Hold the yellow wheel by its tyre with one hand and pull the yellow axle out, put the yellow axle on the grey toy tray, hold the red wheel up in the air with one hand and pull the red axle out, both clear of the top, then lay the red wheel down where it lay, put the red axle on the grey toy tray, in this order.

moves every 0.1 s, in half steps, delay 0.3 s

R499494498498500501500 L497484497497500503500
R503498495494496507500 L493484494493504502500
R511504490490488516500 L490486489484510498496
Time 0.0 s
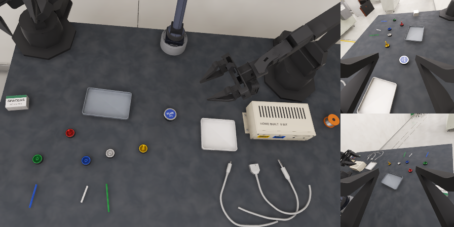C564 R428649368556534424418533454066 L551670343418549471473511596066

R527512480478474534500 L486488480469520493500
R540522469467460552500 L482490471450534486496
R553526457455448569500 L479490466437544481500
R562522449444440579496 L478490464427552478497
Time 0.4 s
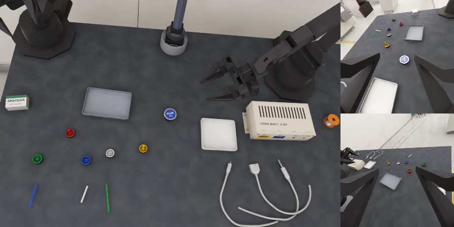C564 R429649367556535425417527451066 L551671343418550472477515596062

R567520444437436582500 L476490461423556477500
R568516440433434581500 L476490461421558477496
R566514438430434576500 L476490461423558479500
R567516436429432573500 L474490461421558479497
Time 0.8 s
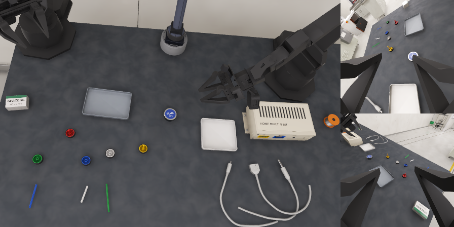C564 R437654361563540434435482427062 L548672338418551476505549587055

R567518436428430569500 L474490461422558481500
R569518434429428565496 L474492461422558483496
R571518435427426563500 L474492461421560485500
R571518437426426560496 L475490459423560486496
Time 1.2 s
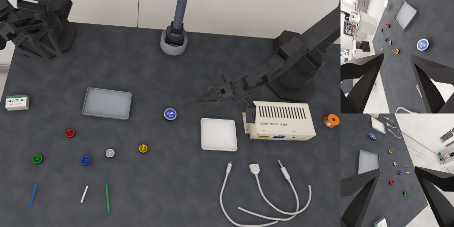C564 R448659353569546444485433427062 L545673333418553481538577552048

R575520438425422556500 L475490459423560486500
R575520438423420554500 L475490457423560488495
R577522434424418550500 L477490458422562490500
R580522433423418547497 L477490458422562490495
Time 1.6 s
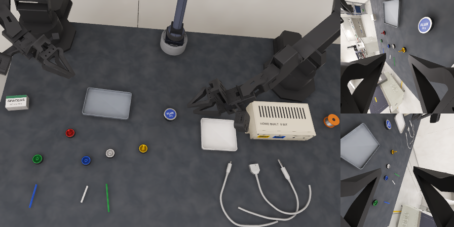C564 R459665344572552455539415465057 L542675328418555487556583499040

R582522431424416543500 L477488458422562492500
R585524430422412541500 L475490457424562492494
R590528427423410537500 L472492454423564494500
R598532427424408533496 L469498451425566494495
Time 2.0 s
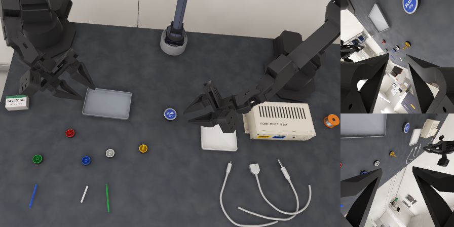C564 R471671334575558467566429525054 L538676323419558492552566446030

R604542428427410530500 L458510453427566497500
R609556430430412524500 L442526457430564500500
R603564438442426519500 L434536466440554500500
R593564448456446512500 L434540476456538502500
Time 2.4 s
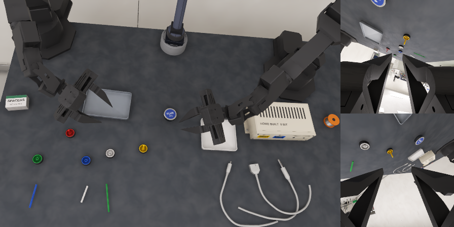C564 R484678323575563480550465579050 L534679317420560498527533409019

R573552462472468506500 L441530488472522504500
R554534474 L451518497
R537514482490492500500 L464502495
L477490494
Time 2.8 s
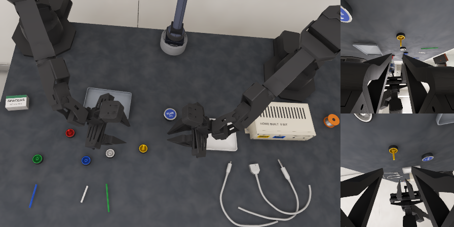C564 R499691315573568491517496598050 L526688312421562503499503400019

R517484490493498496500
hold
hold
R514490491495500495500 L492476492497500505500
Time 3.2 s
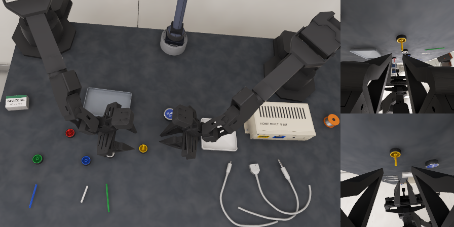C564 R503697313572569492512499599050 L522692312421562503497501400019

R523504489496498493500 L494478484498500508500
R532522487496498491500 L491484477502500511500
R543534486495498488500 L491490469507500514500
R544534486495500488500 L486494466508498516500
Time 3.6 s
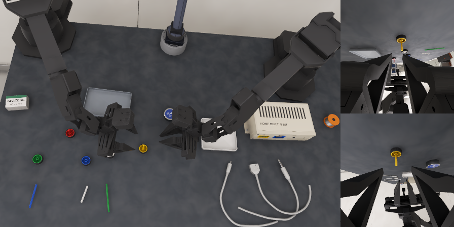C564 R504698313573568491512499599050 L522692312421562503497501400019

R542526487 L481496467508498516500
R536512488 L475496477505500514500
R532502487 L467494490503502511500
R528494488495500495500 L468488496
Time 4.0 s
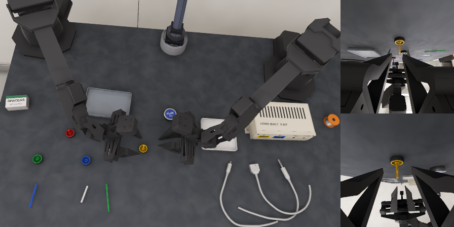C564 R508706312575565492511499599050 L521695309419558506496505400019

R526492488 L474484498
R521490489
L484478498
hold
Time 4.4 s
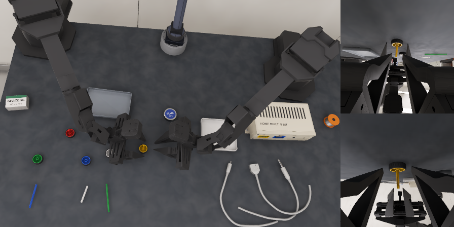C564 R511710311576565492512498599050 L518698307417555508496509400019

R516484494495498497469 L488474497
hold
hold
hold
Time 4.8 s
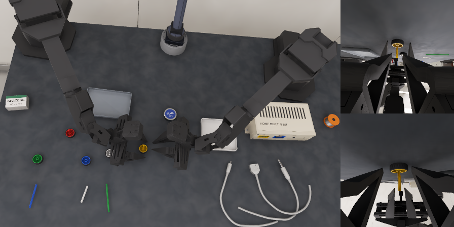C564 R512710311576564491512499599051 L517698308417555509496509400019

hold
hold
hold
hold
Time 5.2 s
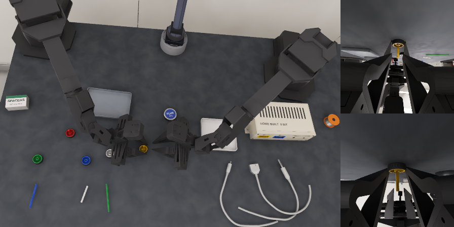C564 R512711311576564492512499599029 L517698308417555509496509400019

L476478496496500507500
L465484494496498507500
L454490495496498509500
L451494499
L455492499
L464490497
L472482495
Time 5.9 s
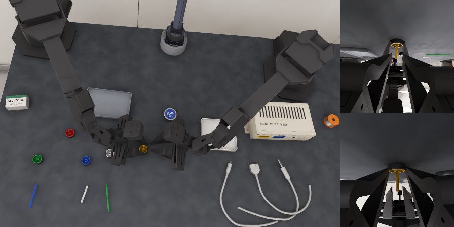C564 R512711311576564492512499599029 L514700307416554508496509400019

L481478495
hold
L488474497497500505481
hold
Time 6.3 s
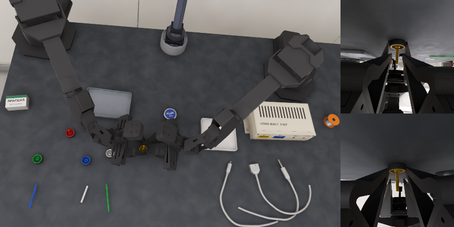C564 R512711311576564492512499599029 L509702308416553508496508400019

hold
hold
hold
hold
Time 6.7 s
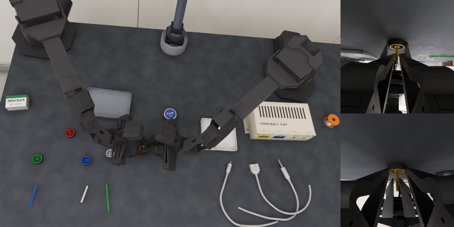C564 R512710311576564492512499599029 L509702308416553508496508400004

R501504502500498502500 L490448491496498509500
R495524511503498505500 L486426488493498513500
R491540519504496507500 L487410485492498515500
R489554522505496512500 L486396482492496517500
R486562525507496512500 L485384478491496519500
R483568527507496514500 L485372476491496520500
L491368477489496522500
R483570529 L495364476
L502362476487496521500
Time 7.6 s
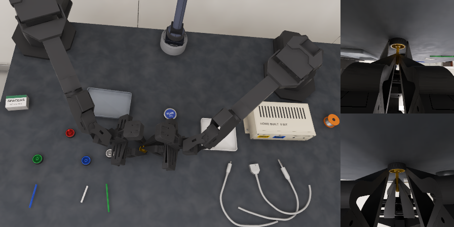C564 R512711311576564492512499599029 L509702308415553508497509400003

L511390478489496518500
L518404484
L522408487492498515500
L517420490
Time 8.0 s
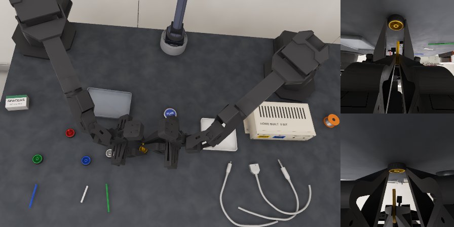C564 R512711311576564492512499599029 L508692306412548506497507400003

L510432492
hold
hold
R491530512502496507500 L513448497492500506500
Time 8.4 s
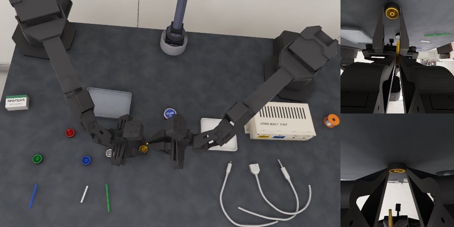C564 R512711311576564491512498599029 L511685304411544504498506400003

R500496498496498501521 L527446500488502507500
R504476493495498497500 L538444513468508503500
R508464492493498494500 L541444528445516497500
R512462495493498494500 L523446542426526492500
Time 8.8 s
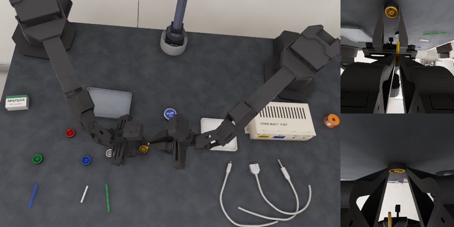C564 R512711311576564491512498599029 L512685304410544504498505400003

R511462497 L499450555414532490500
R500456498495500497500 L471448563409538486500
R483446502497502497500 L452446564407540486500
R455426508499506498500 L444458563410544482500
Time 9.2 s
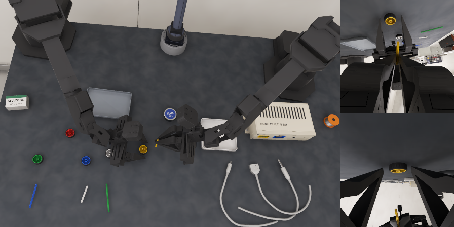C564 R512710310577564491512499599050 L518683307412548501490483402003

R426406507497512497500 L440470562411546479500
R399398509495520497500 L437470559413548477500
R382404513495524497500 L432470560415550478500
R374418521495528497500 L430478561418554474500
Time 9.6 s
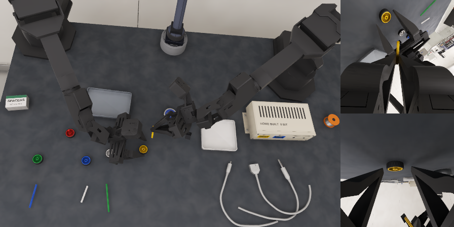C564 R510708312576564492512498599050 L514683317418557495465444425003

R370430526495528497500 L430484559420556473500
R365442529494530499500 L432488560423560471500
R363448531496530499500 L435490558425562470500
R363458533497532497500 L435492556427566468500
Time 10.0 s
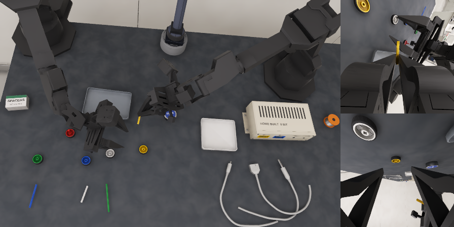C564 R493698315575564484523497597050 L504683327426566489439427469003

R364466535497532497500 L437496555430566467500
R366478536497534497500 L437502555436566468500
R373492533498534500500 L440510551442566469500
R396518522500532500500 L450518544449560471500
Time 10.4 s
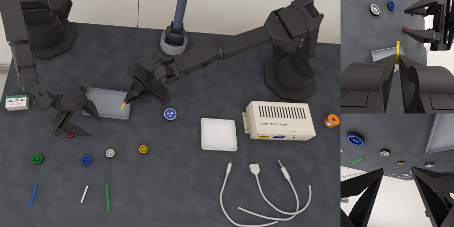C564 R472692321571565472539497592050 L495686337435575485424438521003

R428540509502528500500 L461520532460550478500
R465542500 L475514519471536485500
R491538496 L482504508481522493500
R501522496 L487490501490512500500
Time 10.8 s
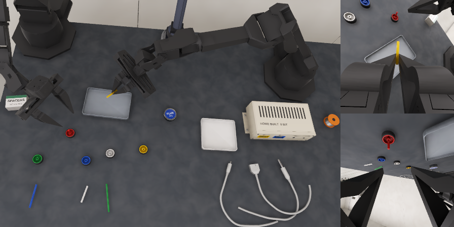C564 R451693326565565460555496584050 L486691346445582482431468565003

hold
hold
R506498499
R507498498
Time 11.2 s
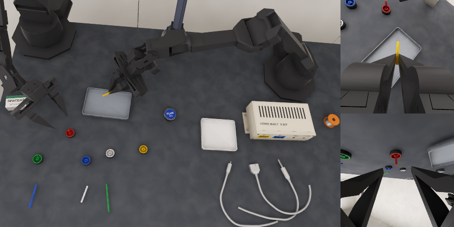C564 R447699326561566456561496579050 L484698348450585481440483578003

R511506490496498499500 L494474499498500508500
R513514479494498499500 L501482496500500508500
R522526470492500498500 L507500496500498508500
R527530463 L510508492
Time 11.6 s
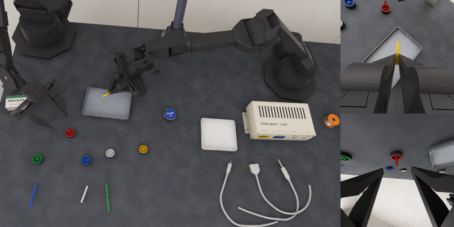C564 R447700326561566456562495579050 L484698348450585481441483579003

R527528465 L507510489500496508500
R524522469494500499500 L503510486500498508500
R519512474 L499500487
R516506477 L497496489
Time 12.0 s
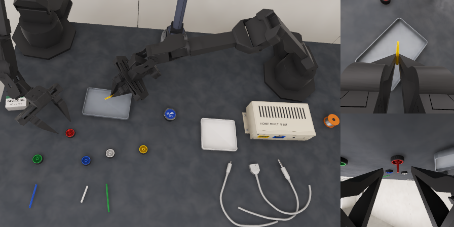C564 R449705324562565455561496579050 L486705349451585482441483579003

R513502480 L496492493
R512500482 L495490495
R510496484
L495486495
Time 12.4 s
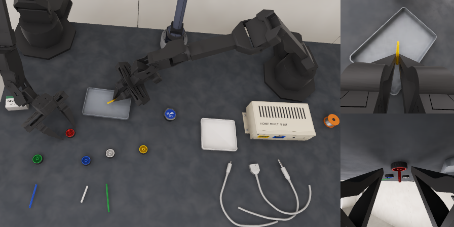C564 R452710321562565455561497579050 L487710348450585482440482578003

hold
R509494488496498499471 L495484495499500504510
hold
R511494490496498499500
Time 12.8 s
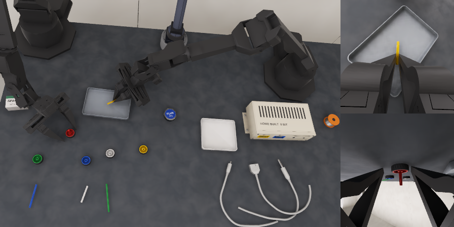C564 R452711320562564454562497579049 L487711348450585482441482578003

hold
hold
hold
hold
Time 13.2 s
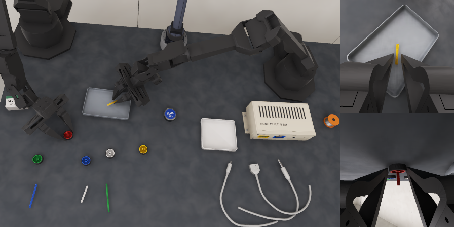C564 R451711319561564453563497578029 L487712348450585482441482578013

L495480495
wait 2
R510474494494496499500 L496454493499498506500
R512454493492496498500 L498426491502494509500
R519428496492494498500 L511390490510482517500
R533404502490490498500 L524352487520466527500
R549396510490484500500 L542332481536448538500
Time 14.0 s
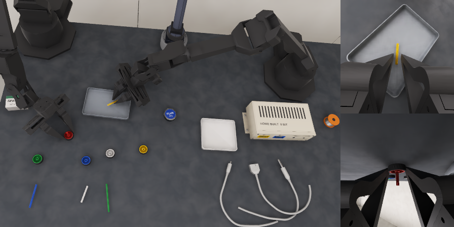C564 R452711319561564454562497578029 L487712348450585482441482578013

R568400518490478500500 L555336478549434545500
R582410526490474500500 L565352477561428547500
R591420530490470500500 L567366477567424547500
R597430532490470500500 L568378481571426546500
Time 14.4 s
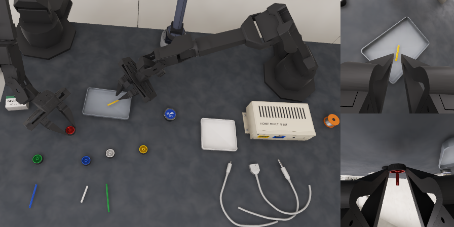C564 R455702321564563456560496580029 L491701348447583483431469566013

R601436533490468500500 L568386483576428543503
R603448535492470498500 L567394485578430541500
R603458535494470499500 L566400483583432539500
R602462537494470499500 L566408483588434536500
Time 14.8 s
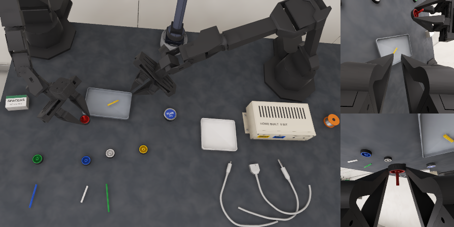C564 R468693327569564465548497588029 L502685345437576488423438517013

R600464536495470497500 L563414484591438534500
R602466539495472497500 L559418485593442531500
R604468539495474497500 L554424488594444527500
R604468537494478499500 L546432490595448523500
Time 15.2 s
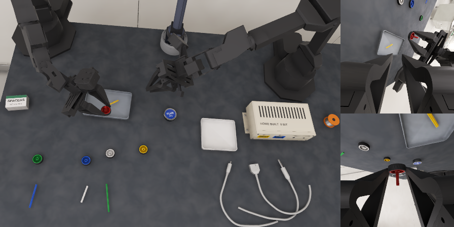C564 R483688334573564476533498594029 L513675343427568496439432458016

R603470535494480499500 L532446493594454520500
R592472528495484497500 L510468494585462516500
R579476523497486497500 L487490495571470513500
R558480514 L473502500549480510500
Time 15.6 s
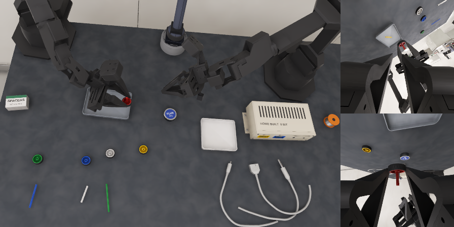C564 R498686341576564486519499598029 L522669341420559505467462413016

R541480508497494497500 L470508505529488507500
R526482502 L476494505
hold
R514482495
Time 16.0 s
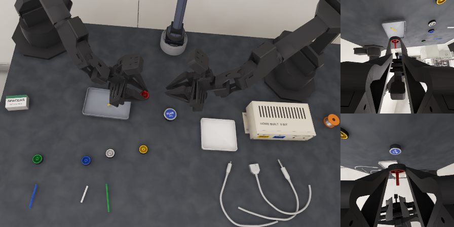C564 R510685346577564493511499599029 L522669340415551513486501401016

hold
L488478499
L481484504
L471490508499500504500
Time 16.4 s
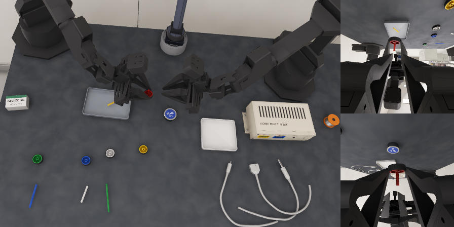C564 R512685347577564493509499600029 L521671341414550513489507401016

L458500513
L449506516501500504500
L445508516
L448504512
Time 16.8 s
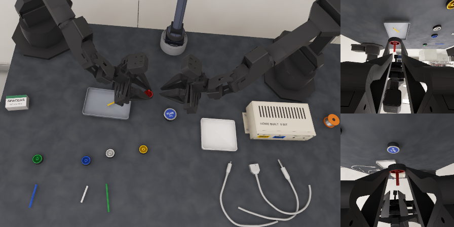C564 R512685347577564493509499600029 L519672342415550513489507401016

L455498508
L464492504
hold
L482480500
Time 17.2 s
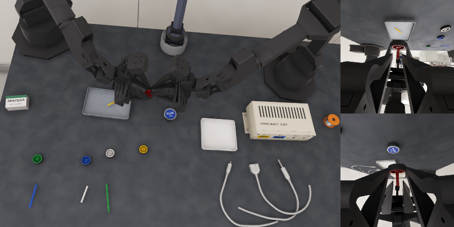C564 R512685347577564493509499600029 L512677344415550514489509401016

hold
L488474499497500505484
L489474502
hold
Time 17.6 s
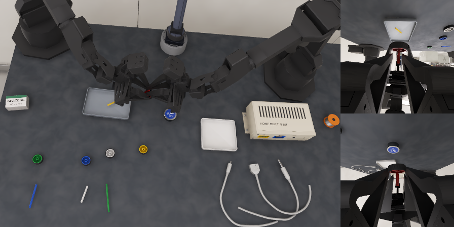C564 R512685347577564493509499600029 L509679344415550514489509401016

hold
hold
hold
R503492497 L489452502496500507500
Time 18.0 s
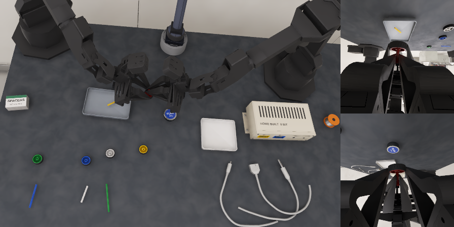C564 R513685347577564493509500600029 L509679344415551513489508401004

R498504500499502496500 L488432499
R496510501501500494500 L488420497494498509500
R493518504503500495500 L486408499
R490524506 L484396496
R490526506502500499500 L485384494490498514500
R493524504502500499500 L490380491
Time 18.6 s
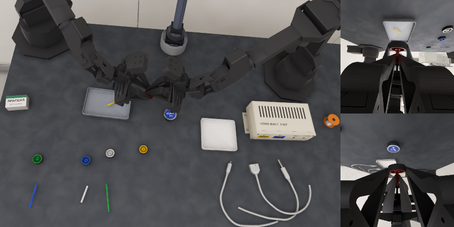C564 R513685347578562493509500600029 L509679344416552513490510401003

R496514501501500494500 L499402494491498510500
R496510499 L504412493492498508500
R495506497499502494500 L509410488492496508500
R497502495500504492500 L512408486490496508500
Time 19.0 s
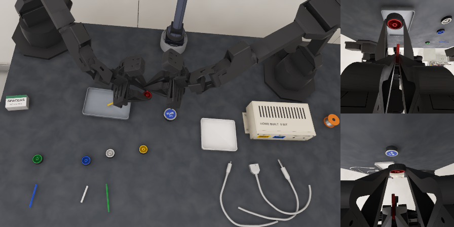C564 R512689348578562494508498600029 L508671343415552512491508401003

R497498495500502492500 L512410484
R499496496500502492500 L510420486491496510500
hold
R499492496
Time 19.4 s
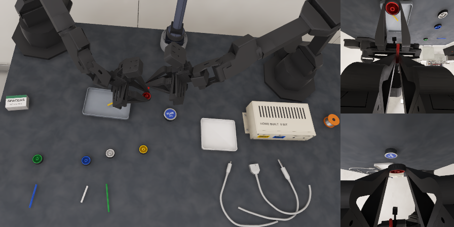C564 R511691349580560495508498600029 L509665343415552510492507401003

hold
R495490495499502498500 L503450495
R482484488499506498500 L518454494494500507500
R464478477497512497500 L534462496488502505500
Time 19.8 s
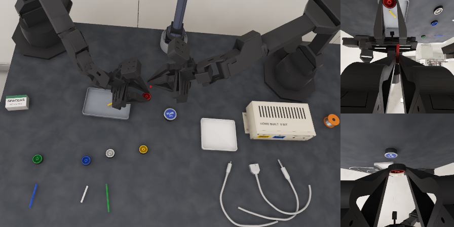C564 R511692349581558495508498600029 L510661342415552508493505400003

R435476462494522499500 L550472496465510502500
R411474450494530499500 L552484496437520497500
R391482441496534499500 L530496497416530492500
R380488436496536499500 L501506496402536487500
